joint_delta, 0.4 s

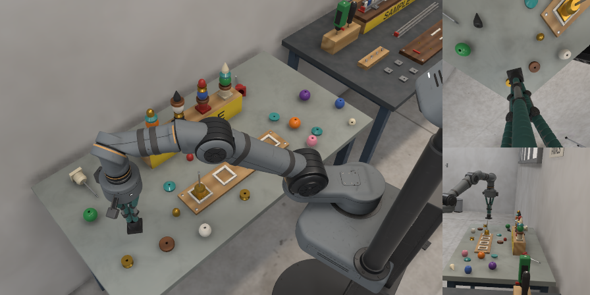R joints -34 -7 50 49 -30 98 29, 548 406 1003, 0 0 -100, -30 -95 0, 5. Torso joints 760. Base. Camera -16 763 2027, 38 -53 -76, -82 -58 0

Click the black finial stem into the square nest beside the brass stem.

R562477337669501499387496 B500500500
